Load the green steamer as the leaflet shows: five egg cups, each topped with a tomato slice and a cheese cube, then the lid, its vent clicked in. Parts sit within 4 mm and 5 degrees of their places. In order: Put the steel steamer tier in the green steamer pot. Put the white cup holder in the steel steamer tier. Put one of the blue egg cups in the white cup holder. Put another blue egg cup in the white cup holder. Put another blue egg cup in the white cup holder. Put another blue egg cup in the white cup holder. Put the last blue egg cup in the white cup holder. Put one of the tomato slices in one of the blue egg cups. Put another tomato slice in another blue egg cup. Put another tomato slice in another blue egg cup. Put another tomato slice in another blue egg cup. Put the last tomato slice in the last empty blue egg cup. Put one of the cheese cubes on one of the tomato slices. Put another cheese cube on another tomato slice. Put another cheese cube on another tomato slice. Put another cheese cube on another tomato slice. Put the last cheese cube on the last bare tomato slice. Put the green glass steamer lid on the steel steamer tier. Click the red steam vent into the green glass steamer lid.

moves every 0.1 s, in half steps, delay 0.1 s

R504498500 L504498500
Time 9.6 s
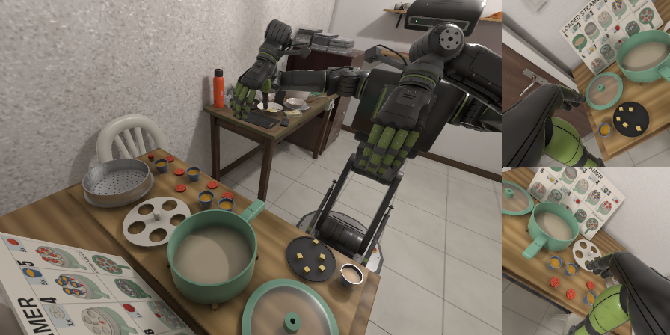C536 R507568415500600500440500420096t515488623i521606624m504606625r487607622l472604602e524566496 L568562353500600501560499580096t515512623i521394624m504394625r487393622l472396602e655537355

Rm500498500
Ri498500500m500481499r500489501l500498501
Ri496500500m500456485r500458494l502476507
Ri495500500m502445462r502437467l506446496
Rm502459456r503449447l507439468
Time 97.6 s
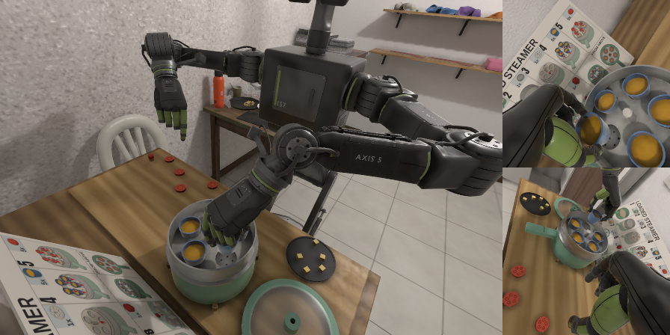C536 R455578396500600500539500408036t515511624i515582626m507544574r490540566l479539560e427548490 L494595321500600500590500544027t515482624i515425625m507456563r490458556l478458551e594549330

L502512500
L502524500
L502538500498500500500
L502542500
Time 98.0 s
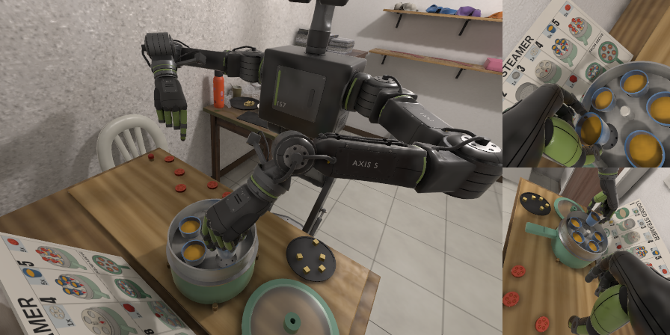C536 R455578396500600500539500408036t515511624i515582626m507544574r490540566l479539560e427548490 L494600321500600500590500544027t515482624i515425625m507456563r490458556l478458551e593550330

L502538500
L502528500
L502520502
L502512502t500494499i501506499
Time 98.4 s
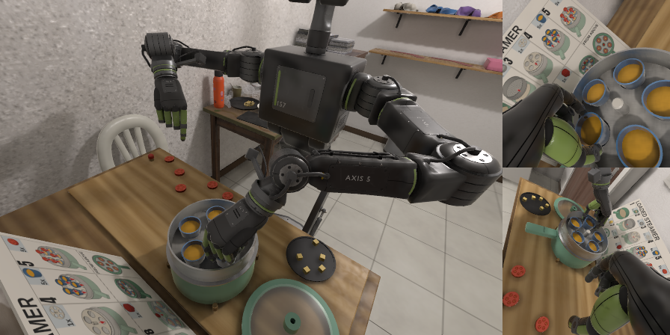C536 R455578396500600500539500408036t515511624i515582626m507544574r490540566l479539560e427548490 L494608321500600500590500544027t515482624i515425625m507456563r490458556l478458551e593554330

Lt501500500i500501500
Lt500502500i500498500
Lt500504500i500496500
Lt500505500i500494500m500501503r500501502l500501501
Lm500500506l500502504
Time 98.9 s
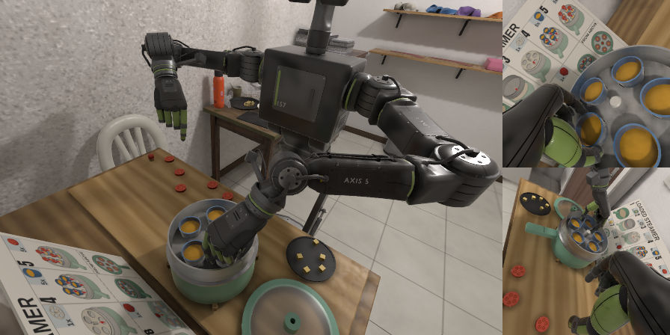C536 R455578396500600500539500408036t515511624i515582626m507544574r490540566l479539560e427548490 L494609321500600499590500544031t515485624i515423625m507456563r490458556l478458551e593555330

Lt500502500m500501507r500501506l500501503
Lm500500506r500501504l501501506
Lm500500505
Lr500500502l501501504
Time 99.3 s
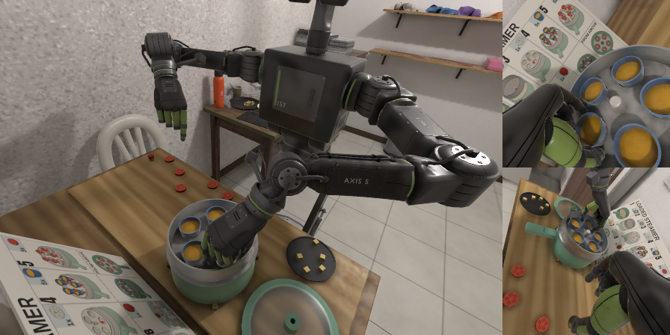C536 R455578396500600500539500408036t515511624i515582626m507544574r490540566l479539560e427548490 L494609321500600500590500544036t515489624i515418625m507457570r490460561l478460555e593555330

Lm500500502r500500502
Lr500500502
Lr500500502
Lr500500502
L502498500m500500501
hold
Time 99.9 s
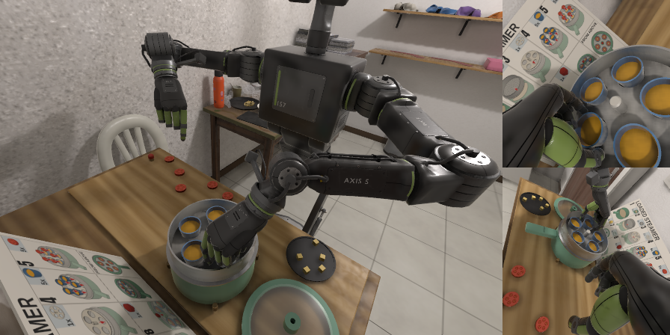C536 R455578396500600500539500408036t515511624i515582626m507544574r490540566l479539560e427548490 L494609321500600499590500544036t515489624i515418625m507457574r490460566l479461559e593555330

L502498500
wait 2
Ri500501500
Rt500495501i500507501
Rt500486501i500515500
Rt500480499i500520498
Rt500482498i500516498
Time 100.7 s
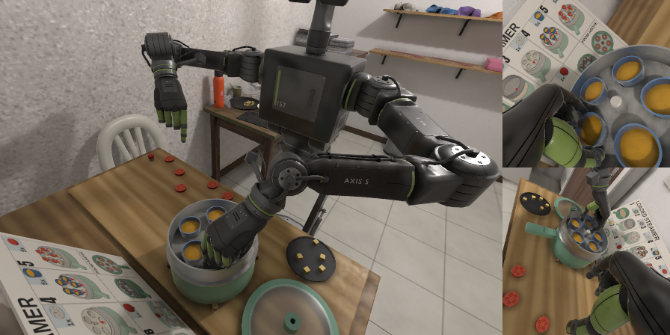C536 R455578396500600500539500408052t515502625i515593626m507544574r490540566l479539560e427548490 L494609321500600500590500544036t515489624i515418625m507457575r490460566l479461559e593555330

hold
hold
hold
hold
hold
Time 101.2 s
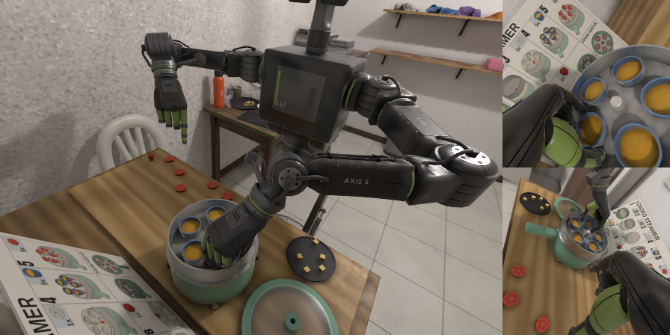C536 R455578396500600500539500408071t515488623i515604624m507544574r490540566l479539560e427548490 L494609321500600500590500544036t515489624i515418625m507457575r490460566l479461559e593555330

R508504500500502500500t500501500i501500500 L504482500e500488500
R516514501500504500500t500505501i500499500 L506464500t500499500i500501500e504476498
R526528499500510500500t500509503i500495502m500500499l500500499e500508500 L520444501500504500500t500494500i500505500m500500499r500500499l500500499
R538542498500514500500t500507501i500495500m499500500l501500500e498508494 L542436506500510500500t500495500i500504500m499500500r500500501l500500501
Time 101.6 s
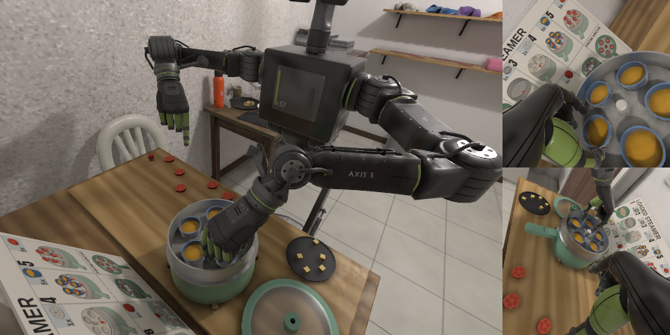C536 R457582396501600500537500407066t515491624i515601625m507544574r490540566l479539560e427548490 L495604321500600499590500543036t515488624i515419625m507457575r490460566l479461559e594552330

R546546496500516500500i500497500e499506486 L568436503500518502500t500496500i500504500m500500499r500499500l501500500
R550556496500518500500t500503500i500497500m500500501 L590464504502524498500t500497500i500504500m500500501r500500501l500500501
R552558495500518500500t500504500i500496500 L598468503500526500500t500499500i500503500m501500500
R552558497500518500500t500504500 L600468503500526500500t500494499i501507499m500500498r500500498l500500498
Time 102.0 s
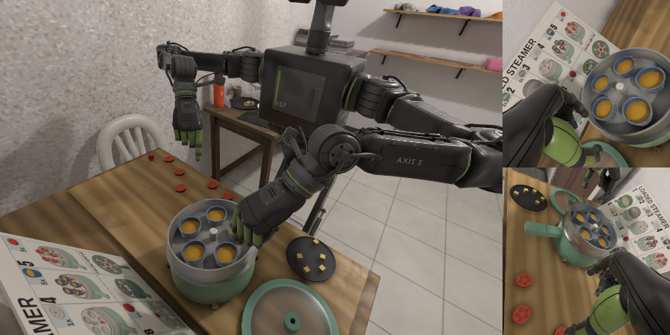C536 R467593395500600500525500403057t515497625i515596626m506544574r490540566l479539560e426550487 L511593321500600499595500530028t515483624i515424625m506457574r490460566l479461560e608548331

R550560498500520500500t500504500i500496500 L600470503500526500500t500496500i500504500m499500500r500499500l501500500
R548558498500520500500t500504499i499494496 L598470505502528498500i500504500m499500501r500500501
R550558496500520500500t501508493i500491489 L600470505502528498500t500498501i500503501m500500501r500500501l500500501
R548558496500520502500t500511485i500493489 L598470505500526500500t500497500i500504500
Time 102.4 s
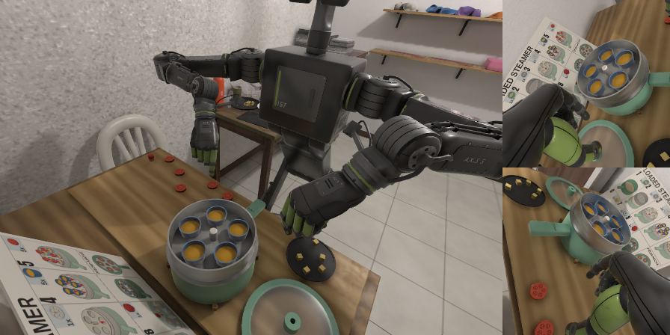C536 R478606394501600500510500401047t515503624i515588624m506544574r490540566l479539560e426557479 L532586321500600500600500510021t515479624i515429625m506457574r490460566l479461560e628547338

R548560496500518502500t501510489i501495495 L596470505500526500500t500496500i500505500
R546560498500518500500t499504498i500496499m500500498r500500498l500501498e515550447 L586472504502524498500t500496500i500505500
R534558500498518500500t500502496i500496493m499500500r500500501l500501500e516548461 L566478503502518498500t500496500
R518552499498516500500t500502494m500500501r500500501e517544475 L542486504500512498500t499496500
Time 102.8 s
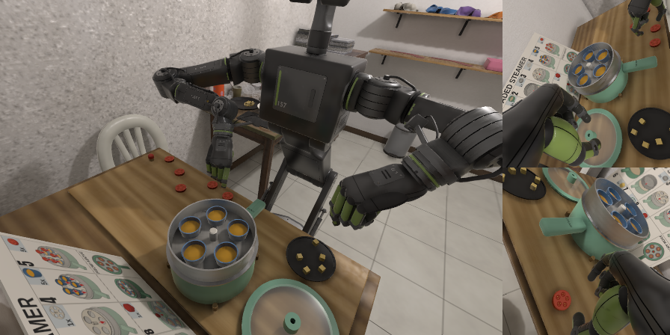C536 R488620393500600501496501400033t515514614i515580615m506544574r490540565l479539559e428568467 L552580322499600500600501492014t516475624i516434626m506457574r490460566l478461560e642547347

R508540500500512500500i501499494m500500501r500500501l500500501 L520492505t500499500i500502499
R502524502500506500500t499500500i500500501 Lt500495499i500506498m500500499r500500499l500500499
R498510502t500503500i500496499m500500498r500500498l500500498 L500498502t500498500i499500500m500500501r499500500
Rt500501499i500499499m500500499r500500499l500499500 Lm500500501r500500501
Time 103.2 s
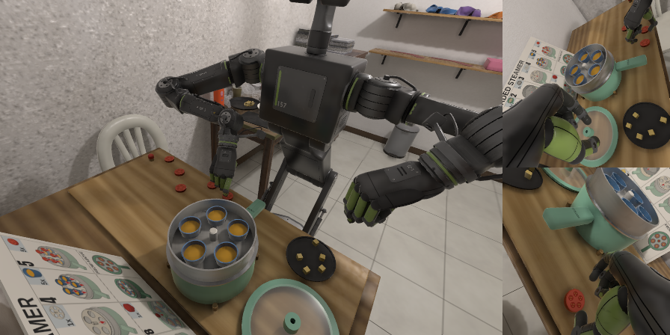C536 R490628392500600500488500401030t515516609i516578609m506544574r490540566l479539560e431575464 L556579322500600500599500488008t515471624i516439624m506457574r490460566l478461559e645547349

R500498504t501503498i501497498m500500498r500500499l500500499 Lm500500501r500500501l501500500
Rt501499499i500502500m500500501r500500501l500500501 Li500499500
hold
hold
L498498504
